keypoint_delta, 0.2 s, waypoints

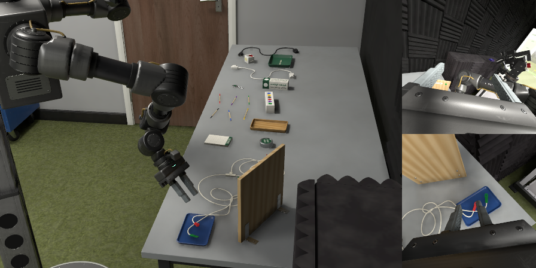R -76 921 1273, 57 73 -37, -55 1 -84, 33. L -227 336 1515, 60 7 -80, -78 -16 -60, 110. Camera 1039, -2 48 88, 100 4 0

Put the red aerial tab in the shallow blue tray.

R493489506505495494504494495 L500500500
